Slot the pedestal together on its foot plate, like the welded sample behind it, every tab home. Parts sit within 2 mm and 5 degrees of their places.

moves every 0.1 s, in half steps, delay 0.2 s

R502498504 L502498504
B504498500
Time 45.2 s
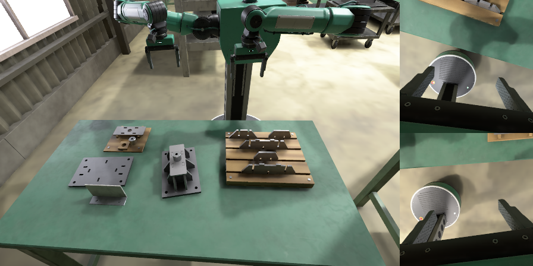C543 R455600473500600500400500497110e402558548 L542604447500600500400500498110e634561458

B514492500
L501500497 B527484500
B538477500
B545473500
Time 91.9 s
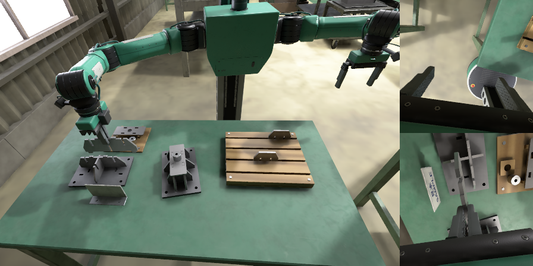C543 R410619375500600501503499600006e394583464 L641609426500600500400500498110e701578493

R427520492
R458532497499498503500
R488540499
R503536501
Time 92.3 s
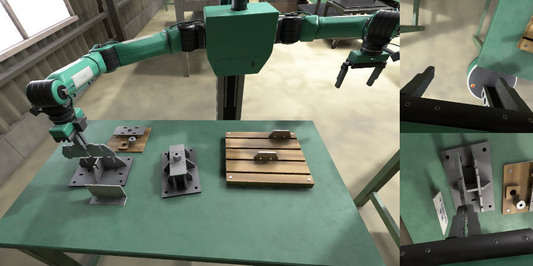C543 R391624373500600500503500600006e394583465 L640609426500600500400500498110e701578493

R505522502
R504508503
hold
hold
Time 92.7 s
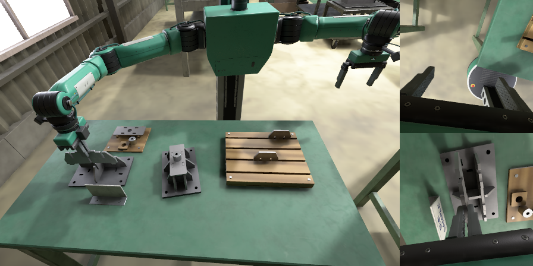C543 R391632372499600500502500600006e394586465 L641609426500600500400500498110e701578493

hold
R503494501
hold
R504498503
R504502503497500499500
R502504504
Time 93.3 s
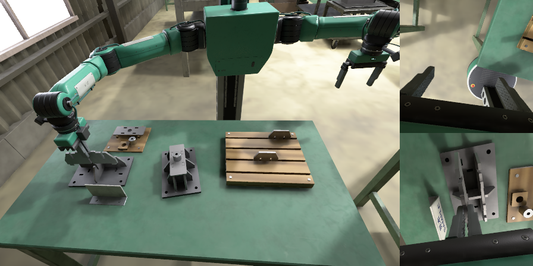C543 R391632372499600500502500600006e394586465 L641609426500600500400500498110e701578493

R502504504
R502506504
R502506504
R502504504
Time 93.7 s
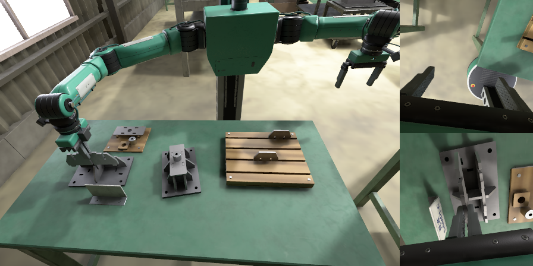C543 R391634372500600499502501600006e394587466 L640609426500600500400500498110e701578493

R501502502
R501504502
R501510502
R501512502
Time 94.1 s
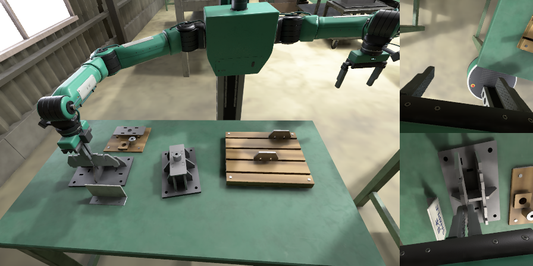C543 R391635372500600499502501600006e394588466 L641609426500600500400500498110e701578493

R501512502
R501516502
R501518502
R499518503
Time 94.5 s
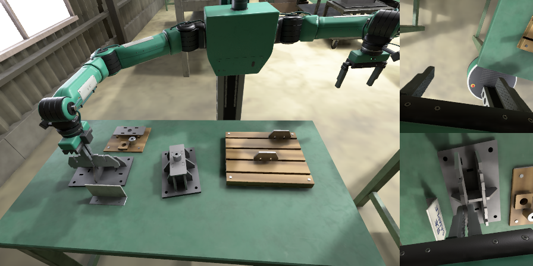C543 R391637373500600499502501600006e394588466 L641609426500600500400500498110e701578493

R499518503
R499518503
R499518503
R499518503
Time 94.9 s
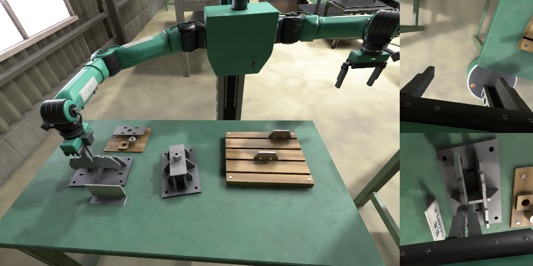C543 R391639373500600499502501600006e394589466 L641609426500600500400500498110e701578493

R499518503
R499518503
R499518503
R499518503
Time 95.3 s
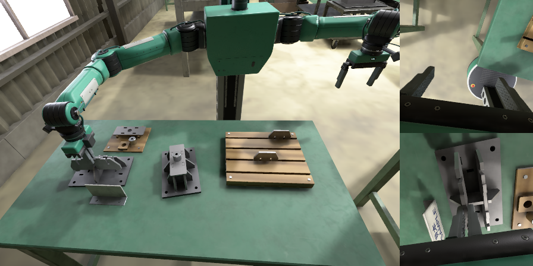C543 R391641373500600499502501600006e394590466 L641609426500600500400500498110e701578493

R499518503
R499518503
R501518502
hold
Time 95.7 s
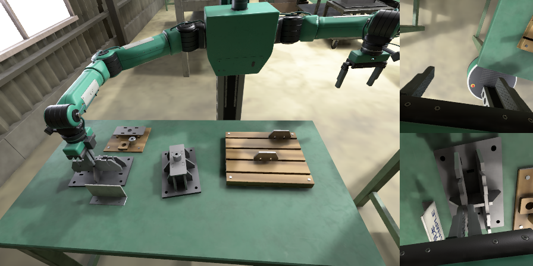C543 R391643373500600499502501600006e394590466 L641609426500600500400500498110e701578493

hold
hold
R499506503500500500510
R499502503500500500509
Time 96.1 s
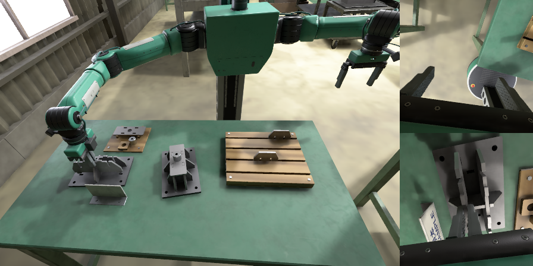C543 R391645372500600499502501600006e394591466 L641609426500600500400500498110e701578493

R501494502
R499486503
R484490504
R472498503e503492492
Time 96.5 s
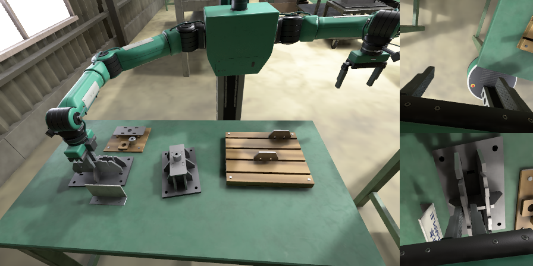C543 R391645372500600499502501600015e394591466 L641609426500600500400500498110e701578493

R479508502
R492514502500500500497
R501518502
R501516502
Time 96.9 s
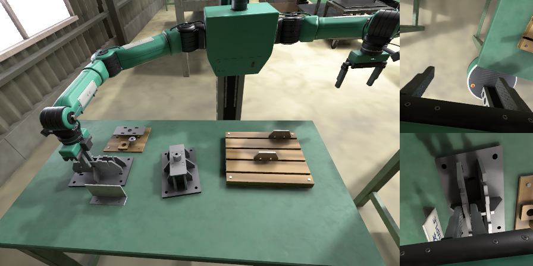C543 R387645372500600499502501600015e394590466 L641609426500600500400500498110e701578493

R501510502
hold
hold
R502498504500500500488
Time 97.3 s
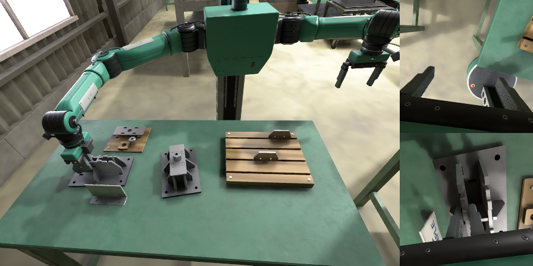C543 R387649372500600499502501600012e394591466 L641609426500600500400500498110e701578493

hold
hold
hold
hold
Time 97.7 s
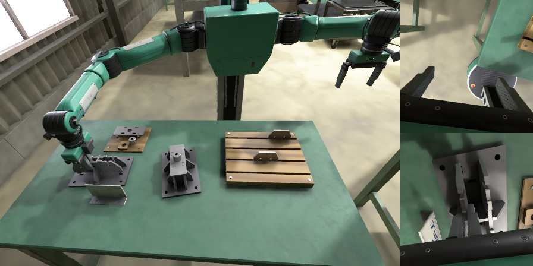C543 R387649373500600499502501600006e394591466 L641609426500600500400500498110e701578493

hold
R501500502
R501504502
R501508502
R501514502
R501518502
R501518502
R501518502
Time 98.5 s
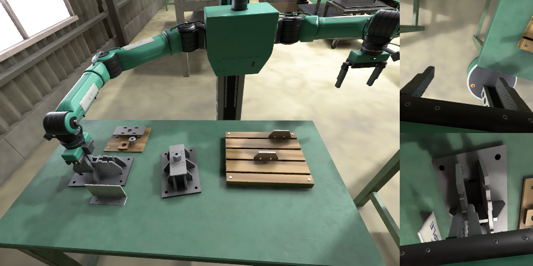C543 R387650373500600499503501600006e394591466 L641609426500600500400500498110e701578493

R501518502
R501516502
R501516502
R501518502
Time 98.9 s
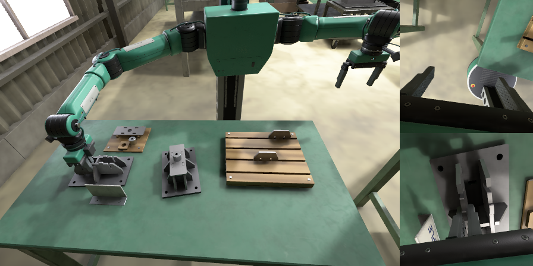C543 R387652373500600499503501600006e394592466 L641609426500600500400500498110e701578493

R501518502
R501518502
R501524502
R501526502
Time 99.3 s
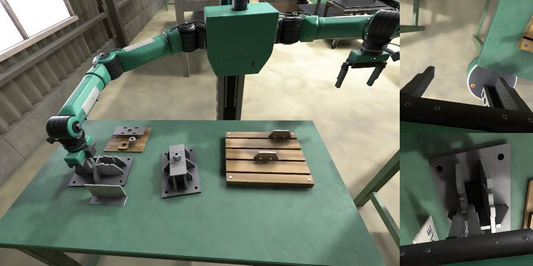C543 R387654373500600499503501600006e394593466 L641609426499600500400499498110e701578493

hold
hold
R501518502500500500514
R501510502
R500496500
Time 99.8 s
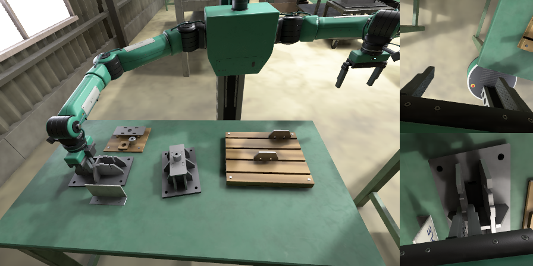C543 R387654373500600499503501600006e394593465 L641609426499600500400499498110e701578493

R500478504
hold
hold
hold
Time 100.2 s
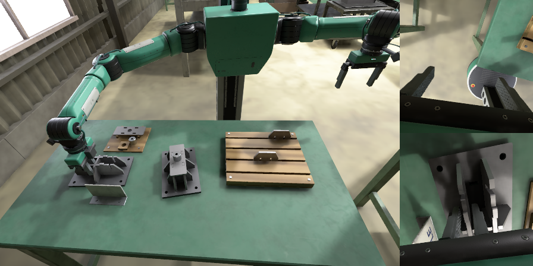C543 R387654372500600499502501600020e394593466 L641609426500600500400500498110e701578493

hold
hold
R501496502
R501482502
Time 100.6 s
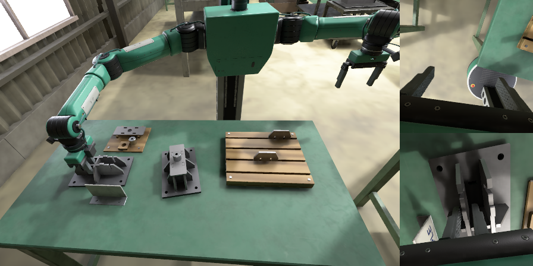C543 R387654373500600499502501600020e394593466 L641609426500600500400500498110e701578493

R501460502
R508434503
R521414503
R544418502
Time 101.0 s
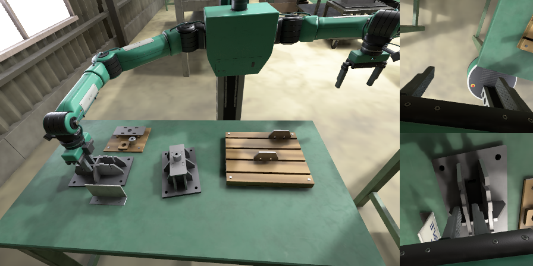C543 R387648373500600499503501600020e394592466 L641609426500600500400500498110e701578493

R572438504
R594460504501502502503
R603476504
R605488503
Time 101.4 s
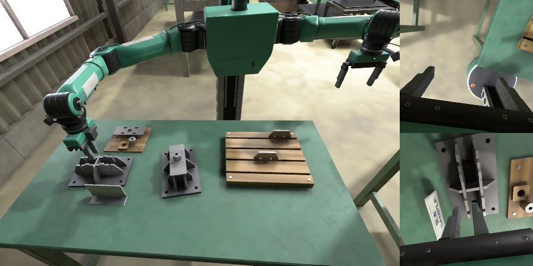C543 R399633373500600499503501600020e393587467 L641609426500600500400500498110e701578493

R606494505501502497500
R606496505e518500473
R604498506e521496467
R606498505500500500503e522498469
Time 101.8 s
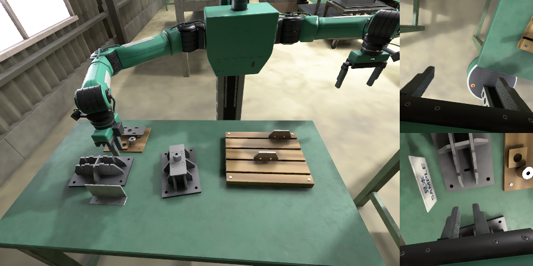C543 R422630374499600500504500600023e395587463 L641609426500600500400500498110e701578493

R606500505
R606498505
R604498506499502498500
R604498506
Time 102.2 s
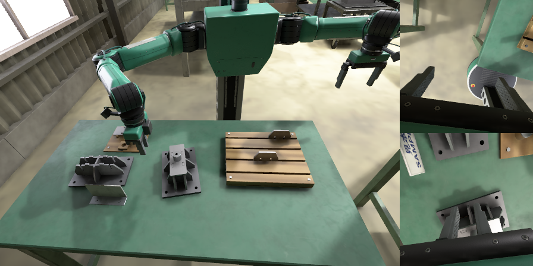C543 R446630374499600500504500600026e400587457 L641609426500600500400500498110e701579493

R604498506
R606500505502500499503
R606500505
R604500506500502500500
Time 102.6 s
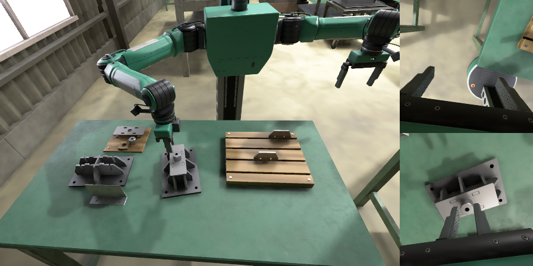C543 R469630375500600499505501600026e408588447 L641609426500600500400500498110e701579493

R601498505
R603498504e562498455
R604498506e569494454
R604500506499500498503
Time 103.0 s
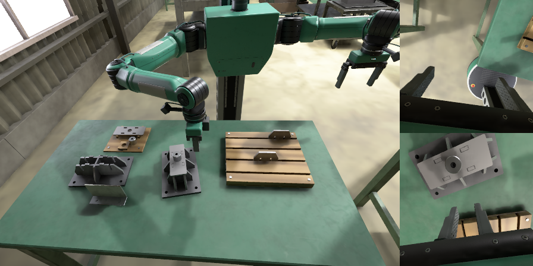C543 R492630376499600500506500600029e420588437 L641609426500600500400500498110e701579493

R603498504499502498500
R603496504
R604498506
R604500506
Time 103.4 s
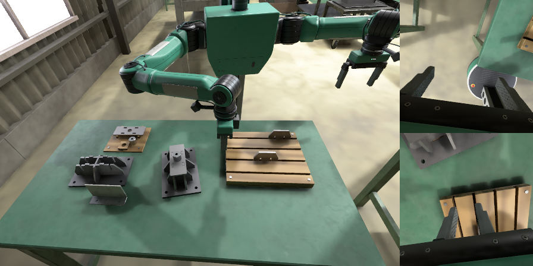C543 R515630376500600500507500600032e435587427 L641609426500600500400500498110e701578493

R601502505
R597504505500502500500
R589506504
R572512504499500498503
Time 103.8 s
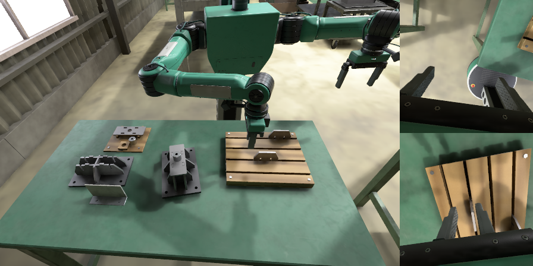C543 R538631377500600500508500600032e454587420 L641609426500600500400500498110e701578493

R547524503
R522532504
R506530504
R499520503
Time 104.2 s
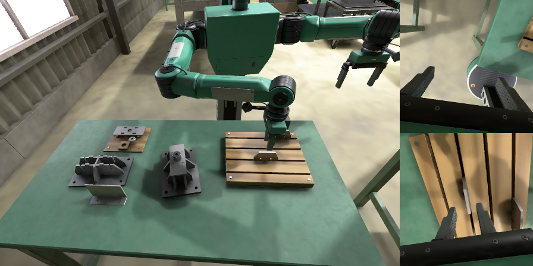C543 R552635377500600501508499600035e468589418 L641609426499600500400499498110e701578493

R498508501
hold
hold
hold
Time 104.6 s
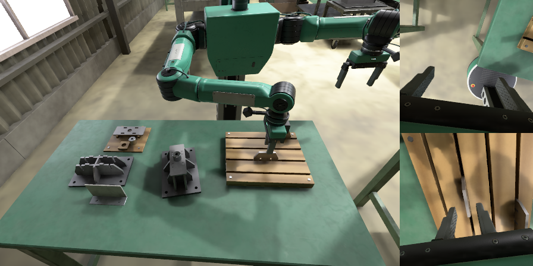C543 R553639377500600500508500600035e469591418 L641609426499600500400499498110e701578493

R497514504500500500497
R497532504497500499490
R499540503
R498540501500500500495
R499534503
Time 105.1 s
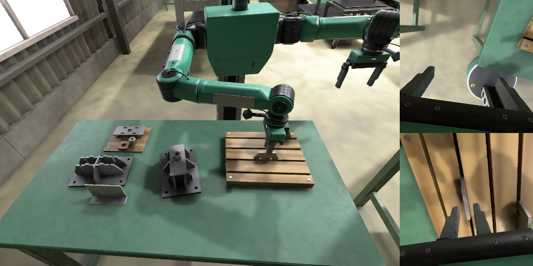C543 R553643378500600500508500600025e469593418 L641609426499600500400499498110e701578493

R499526503
R497514504
R496502502
hold
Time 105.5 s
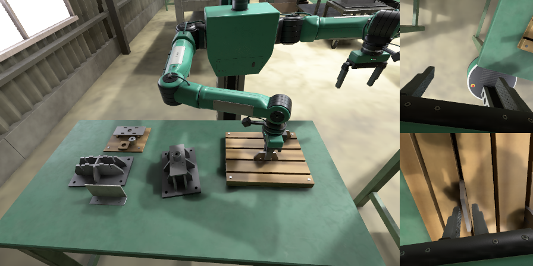C543 R553651378500600500508500600020e469597418 L641609426499600500400499498110e701578493

R498496501499500498480
hold
hold
hold
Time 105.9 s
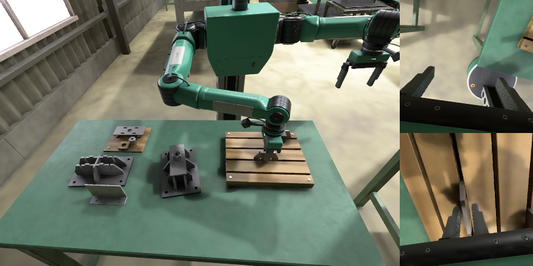C543 R553651378500600500508500600015e469597418 L641609426499600500400499498110e701578493

hold
hold
R499476503
R499452503
R498424501500502500500
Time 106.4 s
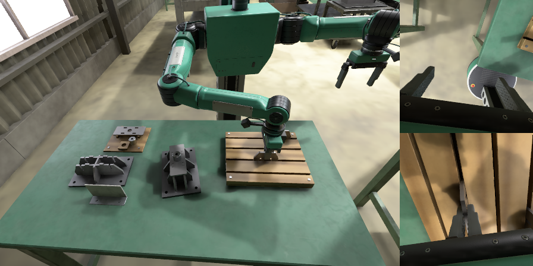C543 R553650378501600500508500600006e469596418 L641609426499600500400499498110e701578493

R493408504500504500500
R472404503500512500500
R447416502500520500500
R421440500500524500500
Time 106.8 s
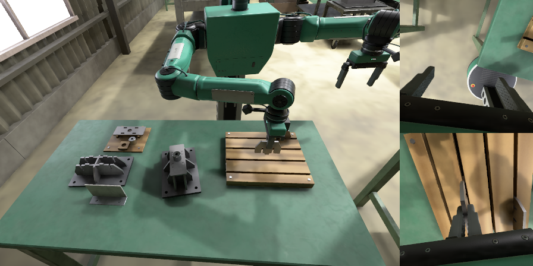C543 R551632378501600499512501599006e466587418 L641609426499600500400499498110e701578493

R404462501500524500500
R398478502500524500500
R396486503501524502500
R396492503501524502500
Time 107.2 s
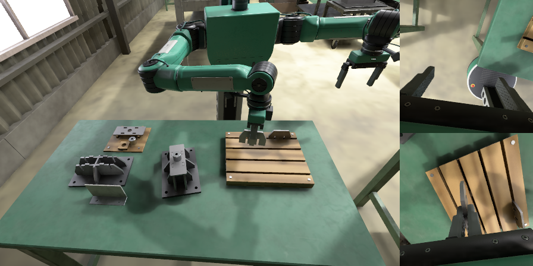C543 R534623378501600499528501596006e455584420 L641609426499600500400499498110e701578493

R395494501500522500500
R395498501500522500500
R394498502500524500500
R395496501500524500500
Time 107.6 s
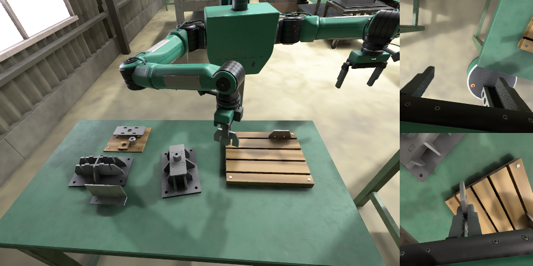C543 R512622378500600499545501589006e437584427 L641609426499600500400499498110e701578493

R395496501500524500500
R396498503500524500500
R396498503500524500500
R395498501501524502500
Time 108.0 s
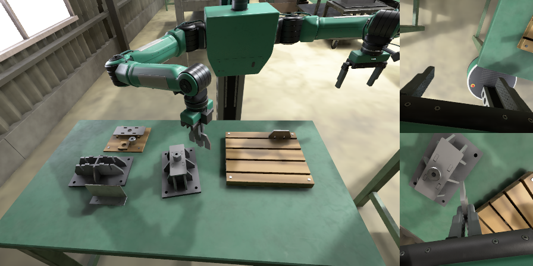C543 R489622378500600499561501580006e421585436 L641609426499600500400499498110e701578493

R395496501501524502500
R396496503500524500500
R396498503500524500500
R397498501500524500500
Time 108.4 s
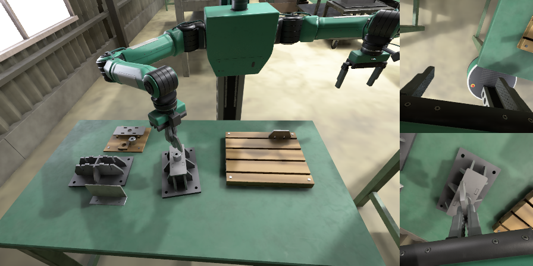C543 R466622378500600500574500567006e408585447 L641609426499600500400499498110e701578493

R397496501500524500500
R398496502500524500500e469492540
R398496502500524500500
R396494503498524501500
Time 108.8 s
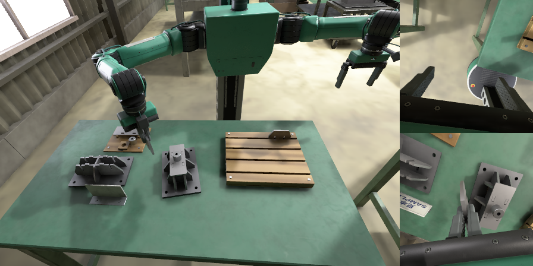C543 R443622378500600500585500552006e400586457 L641609426500600500400500498110e701578493

R396498503499522503500
R398498502501522502500
R398498502500524500500
R398498502498524501500
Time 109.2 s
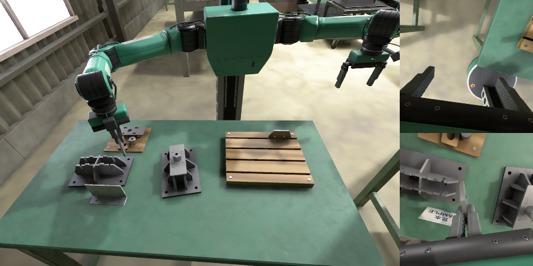C543 R420622378500600500593500536006e394584465 L641609426500600500400500498110e701578493

R398498502498524501500
R398500502500524500500
R400504501501524502500
R409510501501522502500
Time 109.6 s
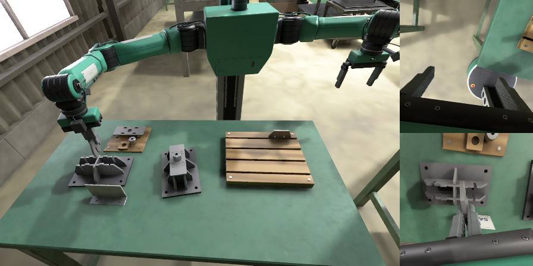C543 R397622378501600499598499518006e392585469 L641609426500600500400500498110e701578493

R425516502499518503500
R454530503499516503500
R483540502498512501500
R499536503500508500500
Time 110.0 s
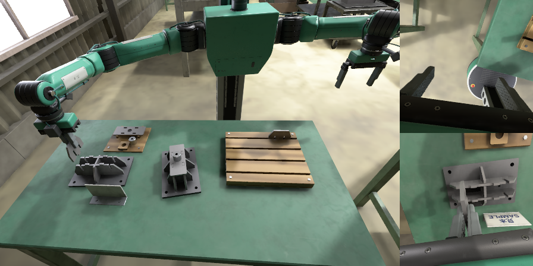C543 R378626378500600500600500503006e392585469 L640609426500600500400500498110e701578493

R504524503
R504510503
R501500502
hold
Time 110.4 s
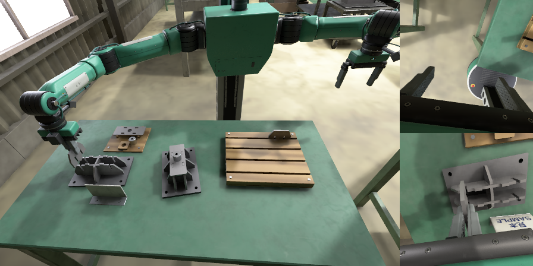C543 R377634378500600500600500498006e392587470 L641609426500600500400500498110e701578493

hold
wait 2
R504496503
R506494504
hold
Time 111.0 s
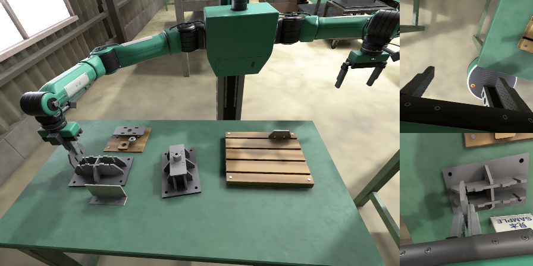C543 R377634378500600500600500498006e392588470 L641609426500600500400500498110e701578493

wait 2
R503498501
R503502501
R501506502
R499506503497500499500
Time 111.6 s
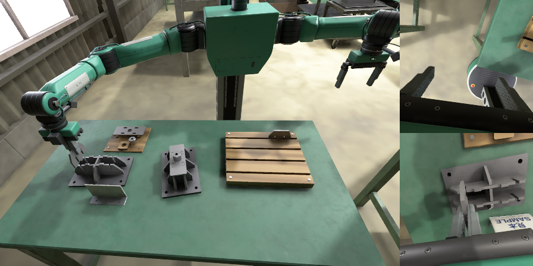C543 R378634378500600500600500498006e391588470 L641609426500600500400500498110e701578493

R499506503
R502506504
R503508501
R501508502
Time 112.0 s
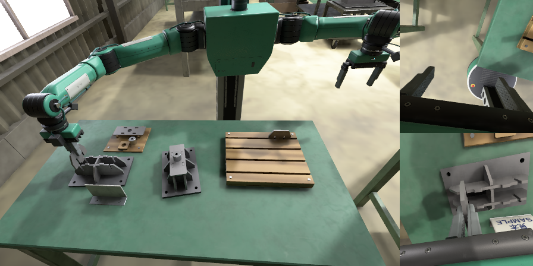C543 R378636378500600499600500498006e391588470 L641609426500600500400500498110e701578493

R501506502e502494495
R502506504e502498495
R502506504e502502495
R502510504
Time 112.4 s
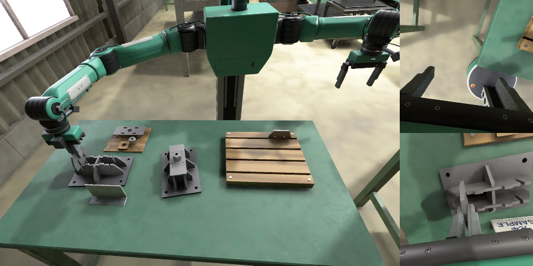C543 R378639377500600499600500498006e391588470 L641609426500600500400500498110e701579493

R501512502
R501516502
R501518502
R501520502
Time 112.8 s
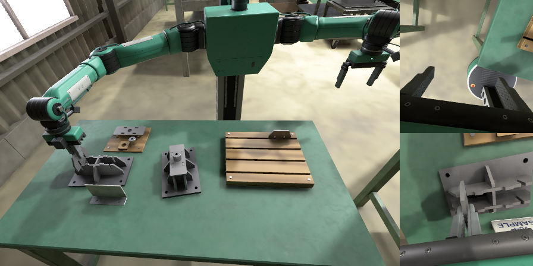C543 R378639378500600499600500498006e391588470 L641609426500600500400500498110e701578493

R501520502
R501520502
R499520503
R499520503
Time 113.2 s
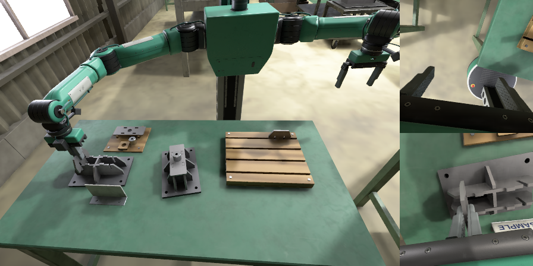C543 R378642378500600499600500498006e391589470 L641609426500600500400500498110e701578493

R499520503
R499520503
R499520503
R499520503
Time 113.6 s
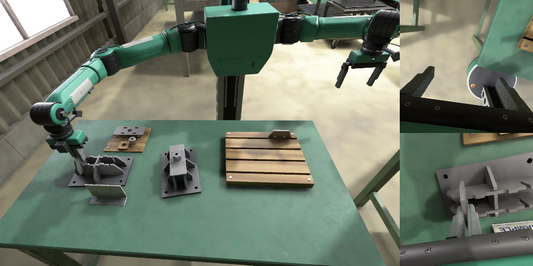C543 R378644378500600499600500498006e391590470 L641609426500600500400500498110e701578493

R499522503
R499522503
R499528503
R499532503
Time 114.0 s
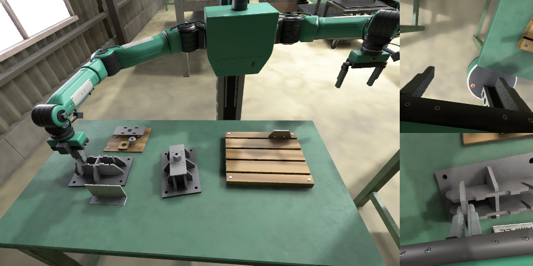C543 R378646377501600499600499498006e391590470 L641609426499600500400499498110e701578493

R499538503
R499542503
R499546503
R501538502
